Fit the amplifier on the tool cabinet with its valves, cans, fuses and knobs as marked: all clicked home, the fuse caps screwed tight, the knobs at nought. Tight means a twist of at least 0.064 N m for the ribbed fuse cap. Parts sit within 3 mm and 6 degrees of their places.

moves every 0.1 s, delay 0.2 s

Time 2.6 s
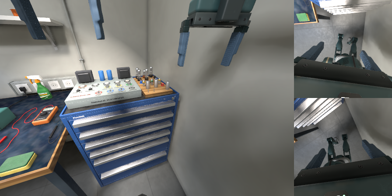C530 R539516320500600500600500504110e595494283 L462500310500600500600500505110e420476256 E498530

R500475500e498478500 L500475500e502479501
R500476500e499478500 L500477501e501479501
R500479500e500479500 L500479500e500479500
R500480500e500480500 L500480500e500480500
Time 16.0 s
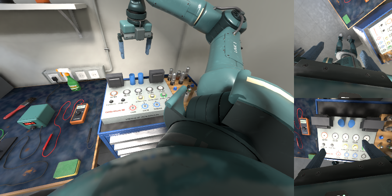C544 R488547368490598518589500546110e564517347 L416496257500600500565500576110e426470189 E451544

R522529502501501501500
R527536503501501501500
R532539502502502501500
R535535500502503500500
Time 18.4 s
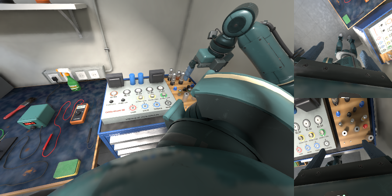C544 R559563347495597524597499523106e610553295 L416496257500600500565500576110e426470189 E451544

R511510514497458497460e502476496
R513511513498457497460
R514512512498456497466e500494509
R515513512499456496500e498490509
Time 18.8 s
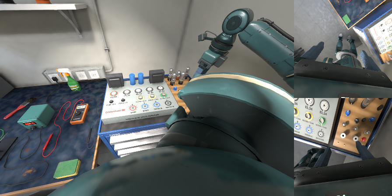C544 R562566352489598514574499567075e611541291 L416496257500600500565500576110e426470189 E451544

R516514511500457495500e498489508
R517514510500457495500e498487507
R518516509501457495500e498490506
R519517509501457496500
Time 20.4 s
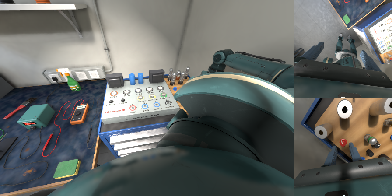C544 R588602365502600499405502532036e611539295 L416496257500600500565500576110e426470189 E451544

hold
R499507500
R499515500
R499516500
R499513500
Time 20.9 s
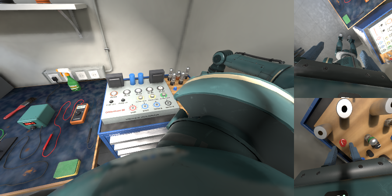C544 R588602365502600499405502532036e611540295 L416496257500600500565500576110e426470189 E451544

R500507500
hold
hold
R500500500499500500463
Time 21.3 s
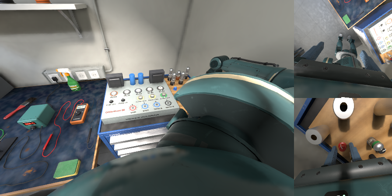C544 R588609365502600499405502532036e611540295 L416496257500600500565500576110e426470189 E451544

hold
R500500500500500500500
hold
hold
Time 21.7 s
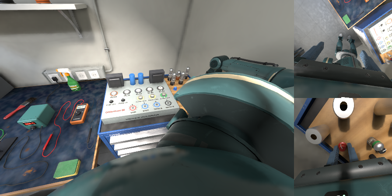C544 R588609365502600498405502532022e610540296 L416496257500600500565500576110e426470189 E451544

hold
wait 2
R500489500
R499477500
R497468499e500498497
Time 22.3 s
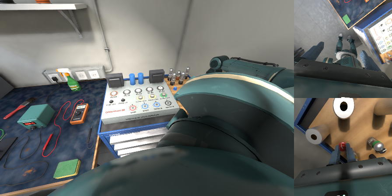C544 R588608365502600498405502532018e611540296 L416496257500600500565500576110e426470189 E451544

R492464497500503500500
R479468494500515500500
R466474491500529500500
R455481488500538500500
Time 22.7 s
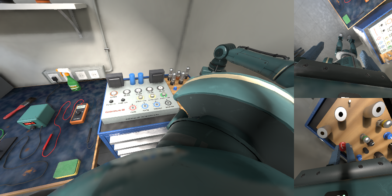C544 R585594364502600499407502536018e611538294 L416496257500600500565500576110e426470189 E451544

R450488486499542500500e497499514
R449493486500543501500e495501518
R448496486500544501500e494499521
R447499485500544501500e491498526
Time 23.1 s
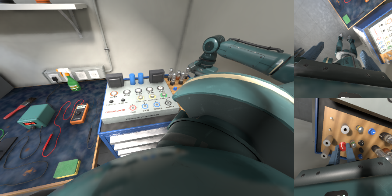C544 R566587359503600499441502581018e610536298 L416496257500600500565500576110e426470189 E451544

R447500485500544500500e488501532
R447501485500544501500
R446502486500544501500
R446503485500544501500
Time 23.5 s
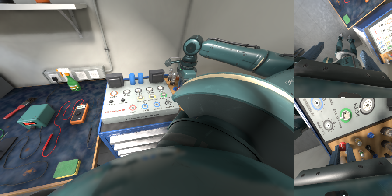C544 R543586352503600500503500600018e606536310 L416496257500600500565500576110e426471189 E451544

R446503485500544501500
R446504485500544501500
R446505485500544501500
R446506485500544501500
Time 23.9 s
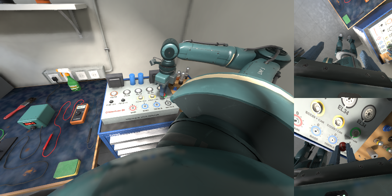C544 R523587346502600501557498582018e594537328 L416496257500600500565500576110e426470189 E451544

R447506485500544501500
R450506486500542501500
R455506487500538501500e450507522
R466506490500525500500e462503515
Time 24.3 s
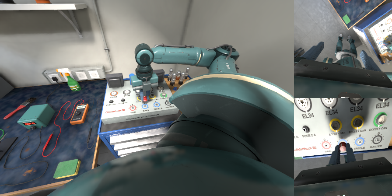C544 R497590339502600501597498523018e573541346 L416496257500600500565500576110e426470189 E451544

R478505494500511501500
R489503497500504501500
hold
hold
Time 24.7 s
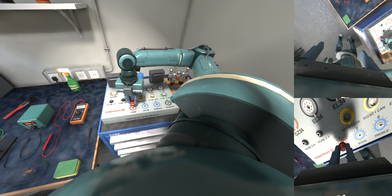C544 R483592335502600501600499493018e556543353 L416496257500600500565500576110e426470189 E451544

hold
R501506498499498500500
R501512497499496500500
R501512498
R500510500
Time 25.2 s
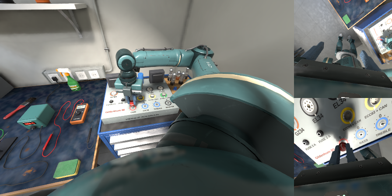C544 R483593335501600501600499492018e555543353 L416496257500600500565500576110e426470189 E451544

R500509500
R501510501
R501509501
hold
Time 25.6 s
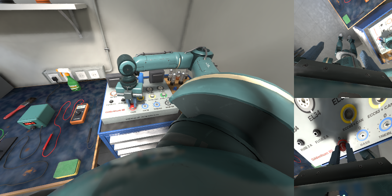C544 R483597334501600500600499496018e556545353 L416496257500600500565500576110e426470189 E451544

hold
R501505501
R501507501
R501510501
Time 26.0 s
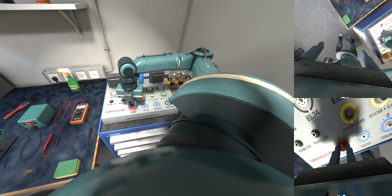C544 R483599334501600500600499496018e556545353 L416496257500600500565500576110e426470189 E451544

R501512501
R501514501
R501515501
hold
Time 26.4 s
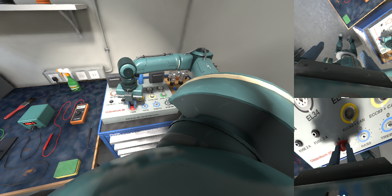C544 R483599334501600501600499496018e555546353 L416496257500600500565500576110e426470190 E451544

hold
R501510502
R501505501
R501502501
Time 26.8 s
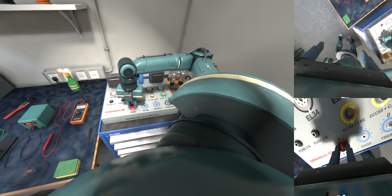C544 R483600334501600501600499496018e555546353 L416496257500600500565500576110e426470190 E451544

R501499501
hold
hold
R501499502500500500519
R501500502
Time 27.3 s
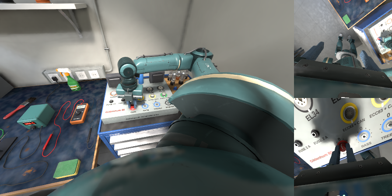C544 R483599334501600500600499496018e556546353 L416496257500600500565500576110e426470189 E451544

hold
R500498500
R500490500
R502481502
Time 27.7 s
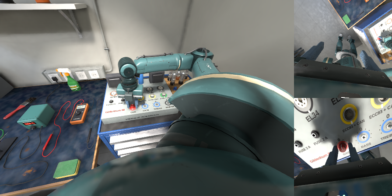C544 R483599334501600501600499496036e556546353 L416496257500600500565500576110e426470189 E451544

R512480510500496500500
R523483519500492499500
R535488527500487500500
R544492533500482500500
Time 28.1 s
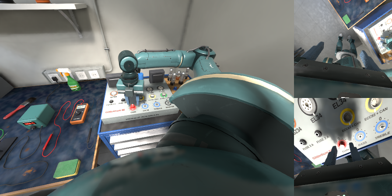C544 R486593336501600501600499498037e559544352 L416496257500600500565500576110e426470189 E451544

R549497535500480500500
R550499536500480500500
R552502535500481499500
R552503533500481499500
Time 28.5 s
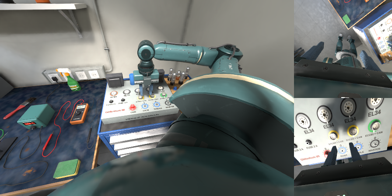C544 R500589348501600500598499518037e577540343 L416496257500600500565500576110e426470189 E451544

R552504532501480500500e528496473
R553505531501480500500
R553506530500481499500
R554507529500481499500
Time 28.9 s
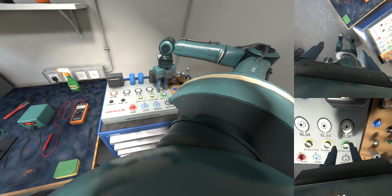C544 R526590364502600499587499549037e592537331 L416496257500600500565500576110e426470189 E451544

R554508529501481500500
R555508528501481500500e509500487
R555509526500481499500
R554510525500481499500
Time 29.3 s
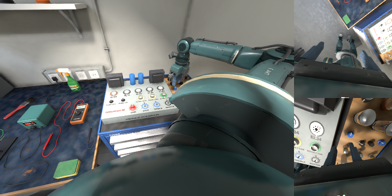C544 R549593377501600499570500571037e599535322 L416496257500600500565500576110e426470189 E451544

R551511523501482499500
R545512519501484500500
R532513513501490500500
R519512508
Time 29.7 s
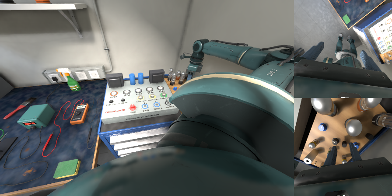C544 R572598388502600498548501588037e600535320 L416496257500600500565500576110e426470189 E451544

R509507504500499499500
hold
hold
hold
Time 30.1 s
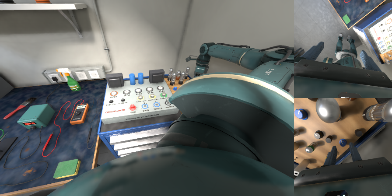C544 R583602392502600498540501592037e600535321 L416496257500600500565500576110e426470189 E451544

hold
R498507500
R498515500
R499517500
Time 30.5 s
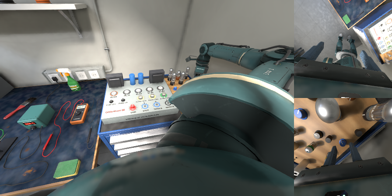C544 R582602392502600498540501592037e599535321 L416496257500600500565500576110e426470189 E451544

R500513500
R500507500
hold
hold
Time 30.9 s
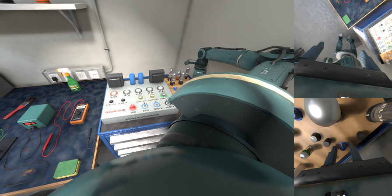C544 R582609392502600498540501592037e599536322 L416496257500600500565500576110e426470189 E451544

R500500500500500500463
hold
hold
hold
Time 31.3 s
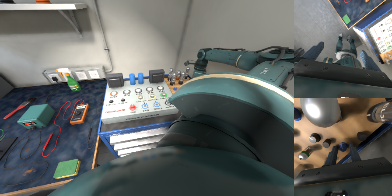C544 R582609392502600498540501592030e599536322 L416496257500600500565500576110e426470189 E451544

hold
hold
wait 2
R498489499
R495478497500501500500
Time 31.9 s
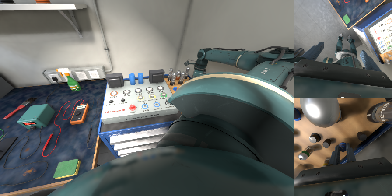C544 R582609392502600498540501592019e599536322 L416496257500600500565500576110e426470189 E451544

R485472490500506500500e506501491
R474471483500512500500
R463475477500518500500
R455482471500522500500
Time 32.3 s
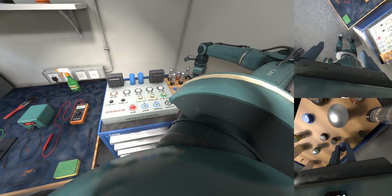C544 R577600389502600499546500589019e600535320 L416496257500600500565500576110e426470189 E451544

R452488469500523501500
R451491468499523501500
R450494467499524501500e497501505
R449497467499524501500e495505510
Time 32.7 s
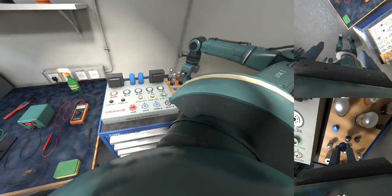C544 R558592377502600500571498570019e602534316 L416496257500600500565500576110e426470189 E451544

R449499467499523501500
R449499467499523501500
R450501467499523500500
R450502467499523500500
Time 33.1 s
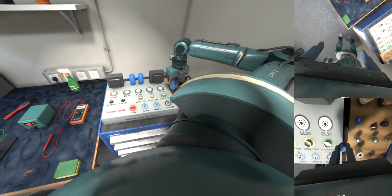C544 R537591362502600500591498541019e600535320 L416497257500600500565500576110e426470189 E451544

R450502468500523501500
R451503468500523501500
R455503471500522501500
R460503474499520501500
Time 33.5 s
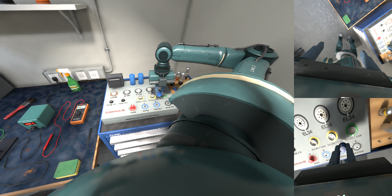C544 R516591348502600500600498508019e590537332 L416497257500600500565500576110e426470189 E451544

R470504480499513500500
R480504487500506500500
R491503494
hold
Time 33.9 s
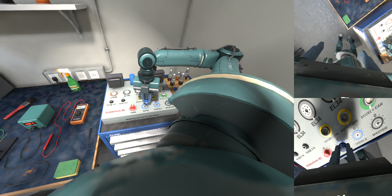C544 R500593338502600500599498484019e576541344 L416497257500600500565500576110e426470189 E451544

R500500500
hold
R500501500
R500506500500499500500
R501511500500498500500
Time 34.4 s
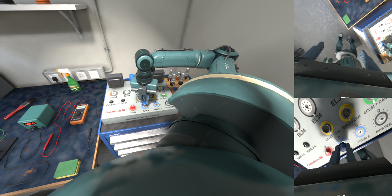C544 R499593337502600501599499484019e573542346 L416497257500600500565500576110e426470189 E451544

R501510500
R500508500
R500509500
R500509500
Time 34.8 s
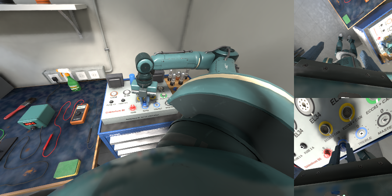C544 R499596337502600501599499485019e573542346 L416497257500600500565500576110e426470189 E451544

R500506500
hold
hold
hold
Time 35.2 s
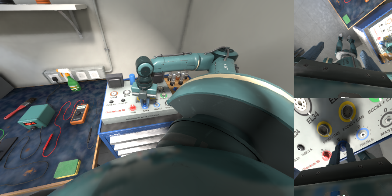C544 R499600337501600501599499485019e573543346 L416497257500600500565500576110e426470189 E451544

R500505500
R500508500
R500510500
R500512500
R500514500
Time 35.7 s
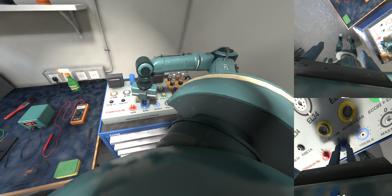C544 R499600337501600501599499485019e573543346 L416497257500600500565500576110e426470189 E451544

R500514501
R500515501
R500514501
R500509500
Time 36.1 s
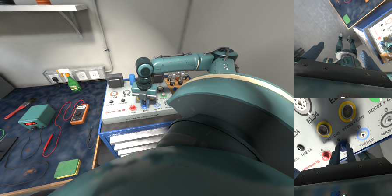C544 R499600337501600501599499485019e573543346 L416497257500600500565500576110e426470189 E451544

R500504500
R500500500
R500498500
hold
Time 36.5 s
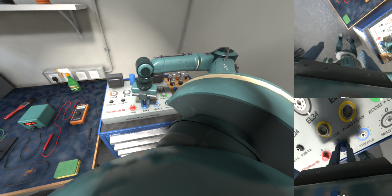C544 R499600337501600501599499485019e573543346 L416497257500600500565500576110e426470189 E451544

R500497501
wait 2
R500499500500500500518
hold
R500500500
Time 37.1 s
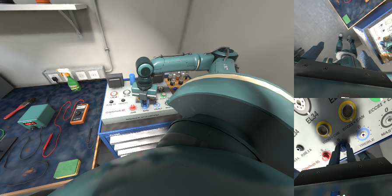C544 R499600337501600500599499485019e573543346 L416496257500600500565500576110e426470189 E451544

R500499501
R500492501
R501483503500499500500
R504479512500491500500
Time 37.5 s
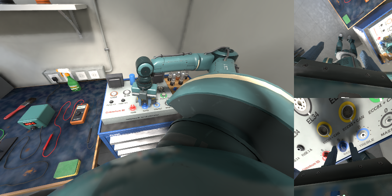C544 R499599337501600501599499485037e573543346 L416497257500600500565500576110e426470189 E451544

R508478523500481500500
R514479533500469500500
R519480537500461500500
R522482537500457499500
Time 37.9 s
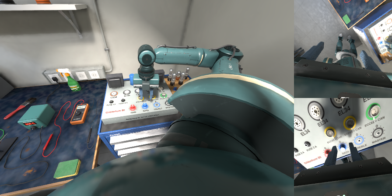C544 R501591342501600501600499500037e575541345 L416497257500600500565500576110e426470189 E451544

R524484535500456499500
R526486533500456500500
R529489531501456500500e512499490
R531491529501456500500e512500491
